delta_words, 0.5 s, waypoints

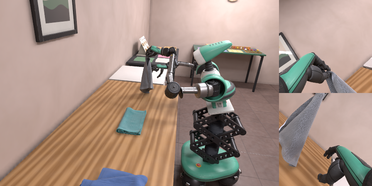R 165 595 1871, -51 86 -2, -86 -51 -4, 60, tips 15 9 124, 24 84 125, 6 84 125, -10 40 66, -21 39 60. L 82 369 1678, -65 68 34, 60 73 -32, 0, tips 15 -37 125, 25 -50 125, 2 -47 125, -10 -43 56, -22 -42 51. Base. Camera 1540, 1 39 92, 100 -3 0

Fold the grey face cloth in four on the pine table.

R close 1t500500500i500500500m500500500r500500499l500500500 L left 34 down 15 near 25 tipnear 1 tipright 1t503476490i496510496m502509495r500500500l500500500 B500500500
